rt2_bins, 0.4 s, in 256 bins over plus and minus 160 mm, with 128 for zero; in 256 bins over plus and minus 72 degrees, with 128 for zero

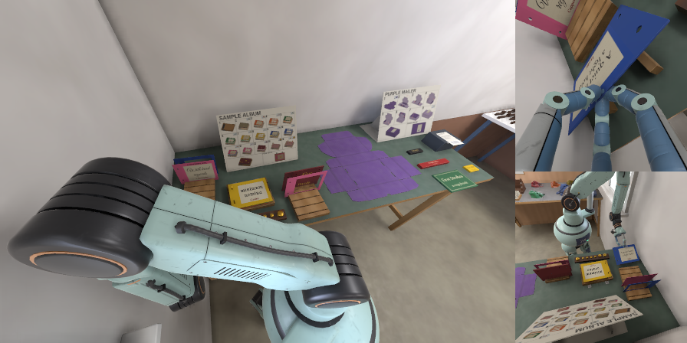R 383 165 74, 77 -33 -54, -50 21 -84, 0, tips 0 -8 146, 6 6 147, -7 5 146. Base. Head -43 50. Camera 27 157 731, 47 -45 -76, -69 -73 0

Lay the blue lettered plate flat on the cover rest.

0 122 131 101 128 128 128 254 128 126 129 128 128 128 127 129 128 128 128 128 128 128
